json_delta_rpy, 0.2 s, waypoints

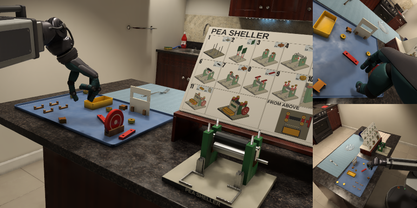R 549 276 111, -8 -3 -100, 98 -21 -7, 33, tips 15 24 122, 24 71 123, 6 72 123, -9 31 79, -18 32 71. Base. Camera 89 -548 381, 67 69 -29, 73 -68 7

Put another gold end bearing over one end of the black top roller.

{"arm": {"position": {"x": -19.8, "y": 48.0, "z": -26.2}, "rotation": {"roll": 1.3, "pitch": -2.2, "yaw": -2.5}, "thumb": {"thumb_x": 0.1, "thumb_y": -0.2, "thumb_z": 0.0}, "index": {"index_x": 0.1, "index_y": 0.2, "index_z": 0.0}, "middle": {"middle_x": 0.0, "middle_y": 0.2, "middle_z": 0.1}, "ring": {"ring_x": -0.2, "ring_y": -0.1, "ring_z": -0.2}, "little": {"little_x": 0.5, "little_y": 0.2, "little_z": 0.5}}, "base": {"forward": 0.0, "left": 0.2, "turn_left": 0.0}}
